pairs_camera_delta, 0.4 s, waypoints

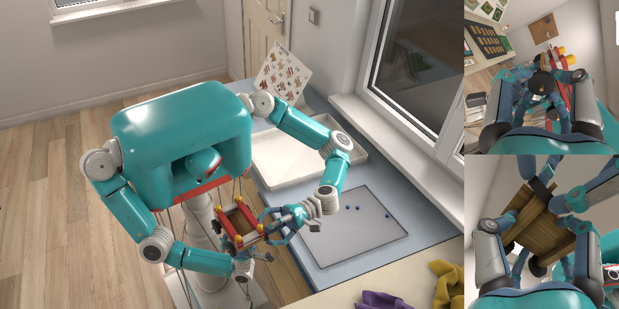R 21 212 1005, -7 -73 -68, -48 -57 67, 93, tips 0 -53 123, 39 0 123, 0 53 123, -41 0 124. L 91 214 992, -88 37 -31, 12 -45 -88, 42, tips 0 27 123, 27 0 123, 0 -28 123, -28 0 123. Base. Camera 1203, -6 -73 -68

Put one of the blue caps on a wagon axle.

R: position x=+0 y=-1 z=+0 rotation rx=+0.0 ry=-0.1 rz=+0.0 grip=-15 thumb thumb_x=+0 thumb_y=+42 thumb_z=-10 index index_x=-49 index_y=+3 index_z=-29 middle middle_x=+0 middle_y=-55 middle_z=-20 ring ring_x=+49 ring_y=+3 ring_z=-30 | L: position x=+12 y=-5 z=+4 grip=+13 thumb thumb_x=+0 thumb_y=+7 thumb_z=+0 index index_x=+7 index_y=+0 index_z=+0 middle middle_x=+0 middle_y=-7 middle_z=+0 ring ring_x=-7 ring_y=+0 ring_z=+0 | base forward=+0 left=+0 turn_left=+0.0
